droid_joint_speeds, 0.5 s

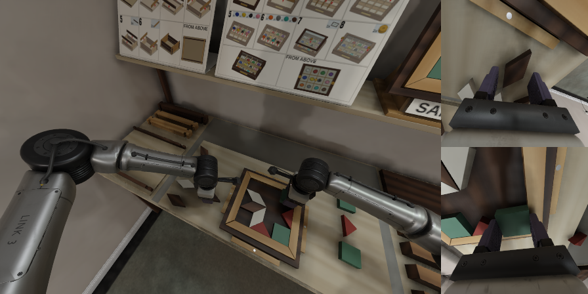R joints 70 52 -81 114 77 -89 -8, 465 -240 64, 0 1 -100, 94 -35 0, 53. L joints 95 25 -113 109 87 -68 -10, 457 70 53, 0 0 -100, -100 7 0, 56. Torso joints 354. Base. Head 5 51. Camera 236 7 618, 63 6 -78, 9 -100 0

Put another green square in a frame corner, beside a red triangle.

[-0.03, -0.01, -0.01, -0.01, -0.03, 0.03, 0.00, 0.53, -0.04, -0.01, -0.02, -0.02, -0.04, 0.02, 0.00, 0.40, 0.000, 0.000, 0.000, 0.000, 0.00, 0.00]
